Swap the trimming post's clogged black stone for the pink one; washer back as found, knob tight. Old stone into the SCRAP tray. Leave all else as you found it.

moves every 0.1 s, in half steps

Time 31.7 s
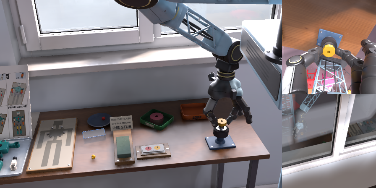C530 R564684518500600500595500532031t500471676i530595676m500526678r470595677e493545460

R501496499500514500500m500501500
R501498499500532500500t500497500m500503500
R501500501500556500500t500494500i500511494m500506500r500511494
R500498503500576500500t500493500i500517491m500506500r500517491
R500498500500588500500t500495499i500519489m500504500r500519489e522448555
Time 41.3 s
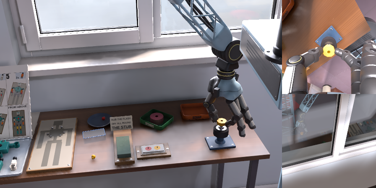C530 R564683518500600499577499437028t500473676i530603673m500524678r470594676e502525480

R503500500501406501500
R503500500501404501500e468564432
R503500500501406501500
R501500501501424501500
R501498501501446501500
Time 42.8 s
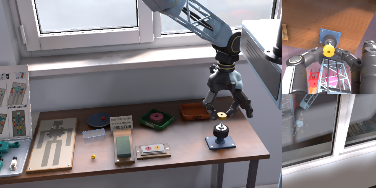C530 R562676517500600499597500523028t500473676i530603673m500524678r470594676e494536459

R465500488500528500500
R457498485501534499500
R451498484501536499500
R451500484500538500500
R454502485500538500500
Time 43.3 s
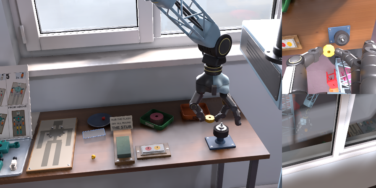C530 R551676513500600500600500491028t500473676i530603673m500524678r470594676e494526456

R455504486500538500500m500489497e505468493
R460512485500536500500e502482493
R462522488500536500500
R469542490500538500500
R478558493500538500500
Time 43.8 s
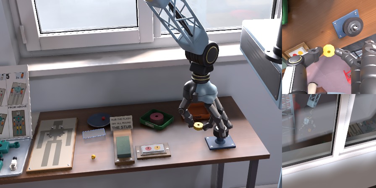C530 R541682510500600500592500460028t500473676i530603673m500524678r470594676e495522456

R490578495500536500500
R496590498500534500500e497574530
R501580499500524500500
R500558497500514503500
R501534499
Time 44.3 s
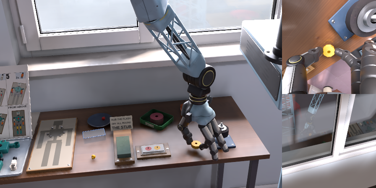C530 R540703510500600500578500437028t500473676i530603673m500524678r470594676e495537463

R501522501500502500500
R500510500
hold
hold
hold
R500500500500502500500t500504499i500502499m500494499
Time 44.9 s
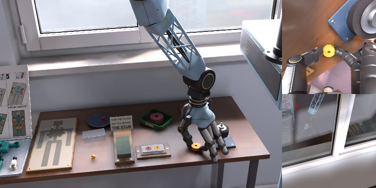C530 R540705510500600500578500437028t500473675i530603673m500524678r470594676e495540464

Rt500499500i500501500m500499500
Rm500501500
Rt500499500
R500500500500502500500t500499500i500499501m500501500
Ri500500501m500501500r500502499
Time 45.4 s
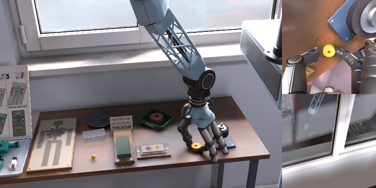C530 R540705510500600500577500436031t500471676i530604673m500526678r470594676e495540464

Rt500494500i500503498m500505500r500506498
R501500499500502500500t500489500i500511492m500510500r500517491
Rt500484500i500516488m500512500r500518490
R501496501500502500500t500481500m500512500r500516490
R501476501500510500500i500512491m500510500r500513491
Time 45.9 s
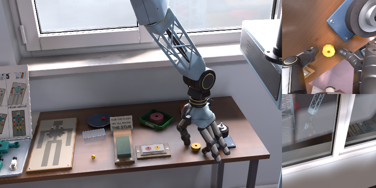C530 R540705509500600500576500435052t500460676i530610669m500536678r470610668e495539465

R500452500500520500500t500494500r500511492
R500430500500528500500t500500501r500508493
R499416501500534500500t500502500i500505496r500505496
R500412500500538500500i500505496e530392522
R500420500499540499500i500505496e534398523
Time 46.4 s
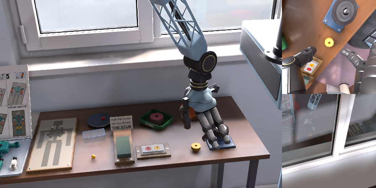C530 R540686510499600500555501417068t500453676i530619662m500544678r470625657e500516469

R500450500499550499500i500505495
R501482501499562499500i500504496
R501498501499580499500i500504496
R499498501499596499500
R499496501500604500500
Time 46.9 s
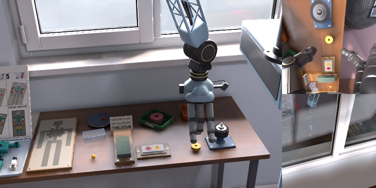C530 R540679510500600500493500400068t500453676i530620661m500544678r470625657e510502483

R500496500500606500500
R501498499499608501500
R500498500499608501500i500505496
R500498500497608500500
R500496500497608500500
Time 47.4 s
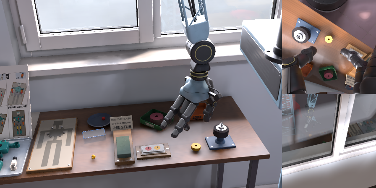C530 R540679510500600500411500454068t500453676i530624658m500544678r470625657e524496501

R500496500500606500500i500501499
R500498500500606500500
R499498499499606501500
R501498501499608501500
R503498500499608501500
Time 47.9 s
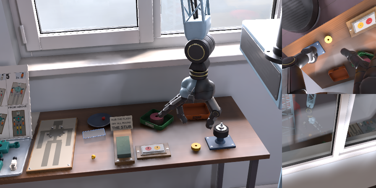C530 R540678510500600500414500551068t500453676i530625657m500544678r470625657e533494510

R501498499500606500500
R500498500499606499500
R500498500499606501500
R501498501499598501500
R503498500499586501500
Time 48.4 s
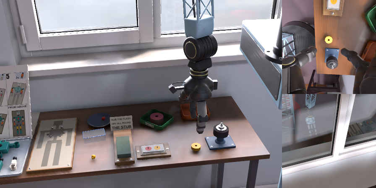C530 R540678510500600500496500600068t500453676i530625657m500544678r470625657e539493516

R510498502501558507500e540502536
R521500503505528517500e569510559
R531502505506510524500e593520578
R534502508508502530500e604528581
R535502509510500532500e603536577
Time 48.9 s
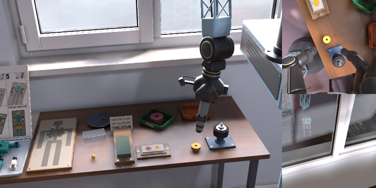C530 R545678511485599505525499597068t500453676i530625657m500544678r470625657e557496530

R538504506509498535500e602546572
R544506507512498538500e595556568
R545506505512498540500e589568560
R544504507512498540500e600576558
R544504507512498540500
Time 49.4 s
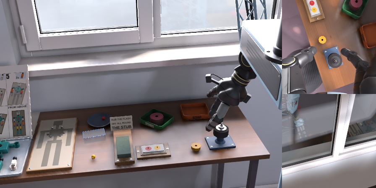C530 R554679513458590513525498597068t500453676i530625657m500544678r470625657e580511546

R545506508512498540500
R545506508512498540500
R544510507513498539500
R541516507512498538500
R534528508511498536500
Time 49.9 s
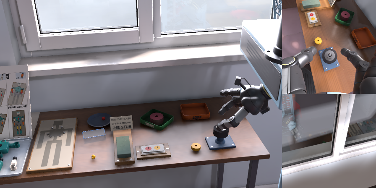C530 R566681516428566522525496597068t500453676i530625657m500544678r470625657e616534556

R512548505507498523500e586598501
R494564503504498510500e541584498
R489554502e509560498
R496532501e501532499
R501512499500500500500e501514499
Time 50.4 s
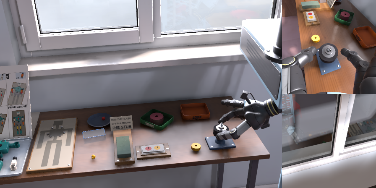C530 R566693517421557523525496597068t500453676i530625657m500544678r470625657e627552556

R501504499e500504500
Re500500500
hold
Rt500502500m500498500
R500498500t500506500m500494500
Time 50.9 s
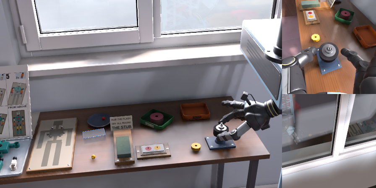C530 R566694517421558523525496597068t500453676i530625657m500544678r470625657e627553556

R501498501t500509500m500491500
Rt500511500m500489500
Rt500508500m500494500
Rt500503500i500498502m500495499r500499501
Rt500504499i500494506m500493498r500495505
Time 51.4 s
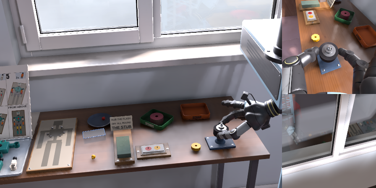C530 R566694517421558523525496597049t500462676i530625657m500534678r470625657e627552556

Ri500493506r500491508
Rt500507499i500492506m500491498r500491507
Ri500492506r500492506
R500494500i500492506r500492506
R500476500i500492505r500492505
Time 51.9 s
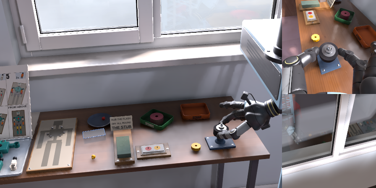C530 R566694517421558523525496597047t500462676i530615665m500533678r470614666e627552556

R500458500i500492505r500492505
R500450500i500492505r500494504
R500450500i500492505r500493504e494452500
R500452500i500492505e496454498
R500458500i500494503r500497502e497460497
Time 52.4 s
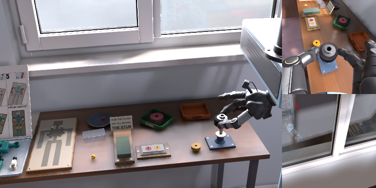C530 R566682517422558523525496597047t500463676i530603673m500533678r470603673e627540556

R500476500r500497501
hold
R500498500i500498501r500499500
Ri500497501r500497501
hold
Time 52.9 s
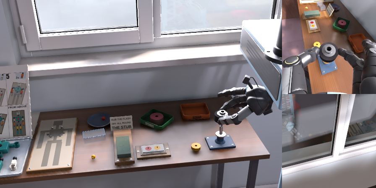C530 R566678517422558523525496597047t500463676i530596676m500533678r470598675e627536555

hold
R495500512500506500500r500497501
R490500533500516500500
R483500553500526500500
R478500568500534500500
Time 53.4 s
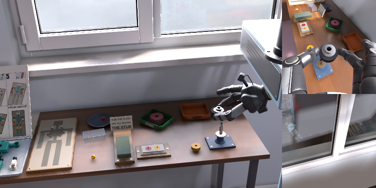C530 R563678525425558533538496592047t500463676i530595676m500533678r470595676e628536555

R474504576500538500500e494510500
R473508581500540500500e490514501
R473516581501540499500e489522502
R474522579501540499500e480532502
R474530579500540500500
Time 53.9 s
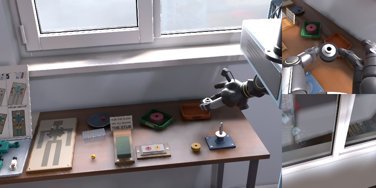C530 R557683547441558557568496573047t500463676i530595676m500533678r470594676e625540556

R473534581500540500500
R471536579501540499500
R473536578501540499500
R476532567500534500500
R483524550500526500500
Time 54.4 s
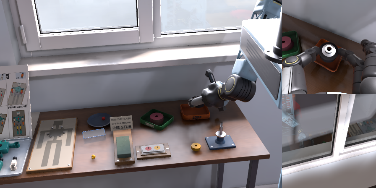C530 R550692568463557573588496547047t500463676i530595676m500533678r470594676e620551556

R490512531501518499500
hold
R499500501
hold
hold
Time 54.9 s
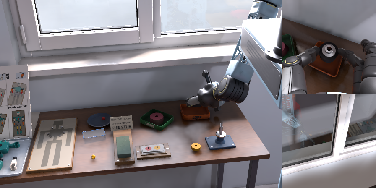C530 R549693570467557575590496542047t500463676i530595676m500533678r470594676e618554556

R497512497t500505499i500501499m500493499r500501500e489510499
R495532494500498500500i500503498m500494499r500504498
R493544493t500504499i500506497m500495499r500506497
R496542496i500507497r500507497
R500534497i500507497m500495499r500507497
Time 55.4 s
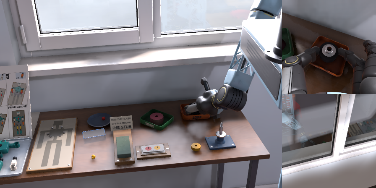C530 R548701569467557575590496543048t500463676i530600674m500534678r470600674e615561555

R501522499t500503499i500506497r500506497
R501512499i500505497r500504497
Ri500504497m500496499r500504497
Ri500504498r500504498
hold
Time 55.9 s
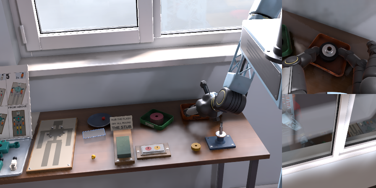C530 R548704569467557575590494543048t500463676i530608669m500534678r470609669e614564555

Ri500502499r500502499
Rt500501500i500499500m500498500
Rt500499500i500498501m500501500r500498501
R501502501499502501500r500499500
Rt500499500m500501500
Rt500499500m500501500r500499501
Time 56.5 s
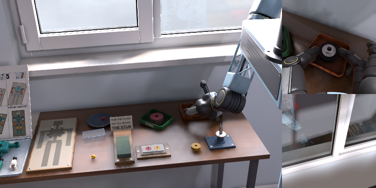C530 R548704570468557575590494543050t500461676i530607670m500535678r470609668e614564555

R501502499498502504500t500498500m500502500
R501502499498504504500t500494500i500502498m500507500r500501500
R501502499t500495500i500510494m500508500r500506496
R501484499t500497500i500513491m500508500r500508495
R501456499499500501500i500512491m500506500r500509493
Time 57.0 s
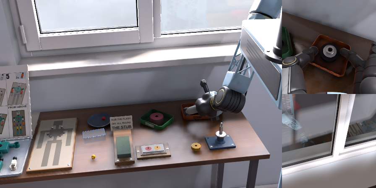C530 R548702569468557576591495542062t500457676i530618663m500543678r470615665e615564555

R485440495499504501500i500506495m500501500r500512490
R456442483499514501500i500503497m500498500r500508493
R426462475500524500500i500504497
R408488466500532500500i500505496
R399504462500538500500
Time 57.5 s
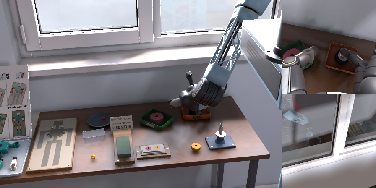C530 R532692564483558580597496524061t500457676i530623658m500542678r470624657e605561555

R396506462501540499500
R399506462501538499500
R403506463500538500500i500502498
R418506468500532500500
R439504477500522500500
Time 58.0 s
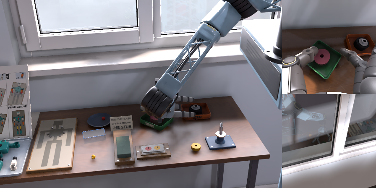C530 R510693556508558581600496493061t500457676i530623659m500542678r470624657e580579547

R465502485500512500500i500503497
R488500495
hold
R500500500500500500500
hold
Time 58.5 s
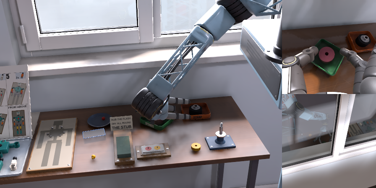C530 R505694554513558581599495487061t500457676i530622659m500542678r470624657e575582544

hold
R498512504
R498530510
R498540510
R498536507
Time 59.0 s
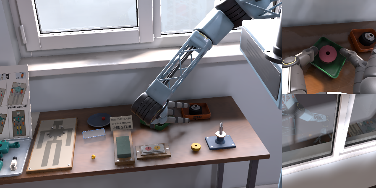C530 R505700556513558581599495487061t500457676i530622659m500542678r470624657e574585543

R500530500
R500522497
R500510500
hold
hold
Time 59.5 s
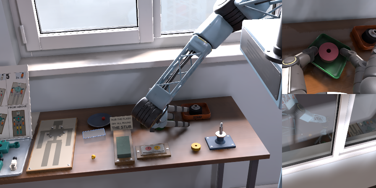C530 R505704555513558581599496487061t500457676i530622659m500542678r470624657e573588541

Rt500502500i500502498m500498500
Rt500505500m500494500
R501502501t500509500m500491500
Rt500505500i500503497m500495500
R500500500t500505500m500495500
Rt500501500i500503497m500497499
Rt500502500i500500499m500494499r500495504
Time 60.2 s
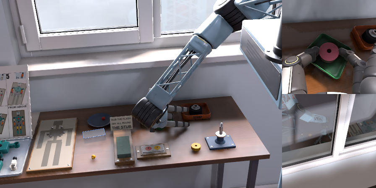C530 R505704556513558581599495487050t500462676i530621661m500536678r470624657e573588541

Rt500503499i500499501r500493506
R500494500i500498501r500493506
R500480500r500493505
R500464500i500499501r500493505
R501452501i500495504r500494504
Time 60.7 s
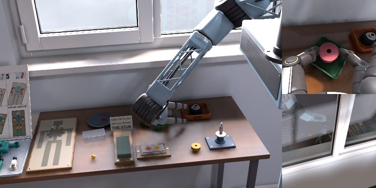C530 R505699556513558581599495488049t500463676i530618663m500535678r470614665e574586542

R500454500
R500472500i500498501
R500490500i500500499
Ri500499500r500499501
R500498500503500500500i500497502
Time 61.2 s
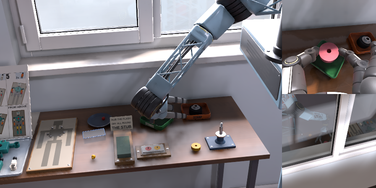C530 R505694556513558581599495488049t500463676i530613666m500535678r470611667e575581544

hold
R500500497500500500500
R503494497500498500500
R518472490500490500500
R531448481500480500500
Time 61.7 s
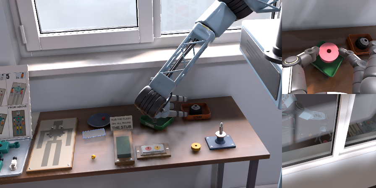C530 R506692555510557581599495491049t500463676i530611668m500535678r470611668e576579545

R545424473500470500500
R554416468500466500500
R560420465500464500500
R560436465500462500500
R560458465500462500500
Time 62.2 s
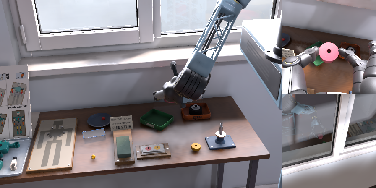C530 R519672546484557580597496522049t500463676i530611668m500535678r470611668e591556553

R560480465500462500500
R560498465500462500500
R560508465500462500500
R559514464500460500500
R560514465500460500500
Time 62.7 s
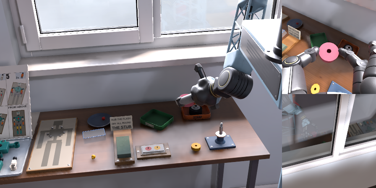C530 R536672535454557568581496558049t500463676i530611668m500535678r470611668e602545556

R560516465500462500500
R560516465500462500500
R560516465500460500500
R559516466500460500500
R559516466500462500500
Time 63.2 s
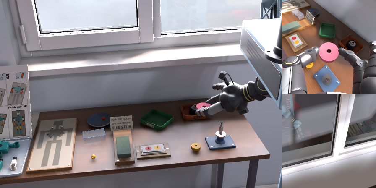C530 R550675526435557550558495581049t500463676i530611668m500535678r470611668e612541556

R557516468500462500500
R556516469499462501500e518488500
R554516470499464501500
R541512477500470500500
R529508485499478499500
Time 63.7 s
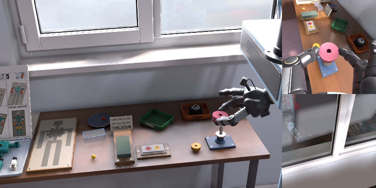C530 R564679517422557527530495595049t500463676i530611668m500535678r470611668e617540556

R515504492
hold
R500500503500500500500
R500500503
R499502501
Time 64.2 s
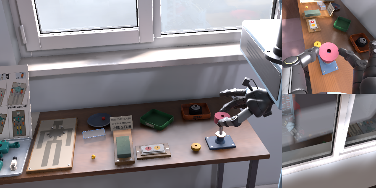C530 R566680516421557523525496597049t500463676i530611668m500535678r470611668e617539556

R499510501
R498516504
R500520503
R501520501
R501528501
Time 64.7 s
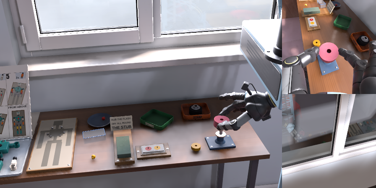C530 R566684517421557523525496597049t500462676i530611668m500535678r470611668e618543556

R500536500
R500540500e492540500
R500536500e493538498
R500526500
R500516500
